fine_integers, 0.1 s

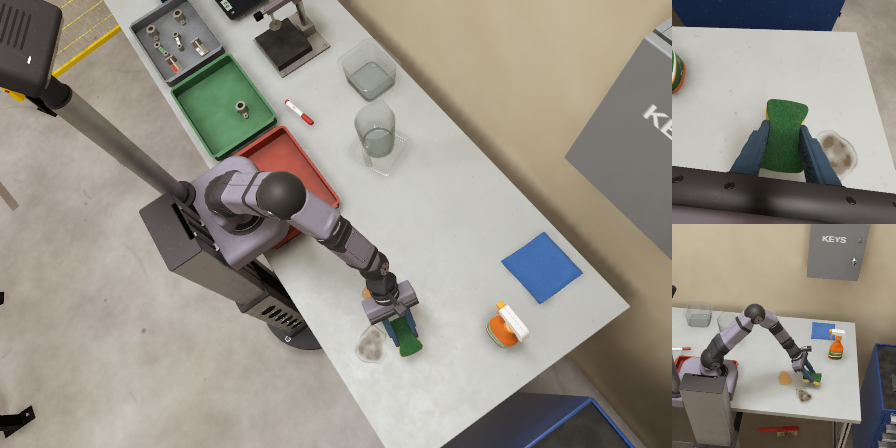R 227 -483 61, -9 -54 -84, -99 17 0, 42. Camera 169 -590 1292, 6 36 -93, 82 -55 -16
22691,-48312,6127,17056,-20303,5134,4205

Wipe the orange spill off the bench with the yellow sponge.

25958,-43541,6327,15099,-21538,4551,3987
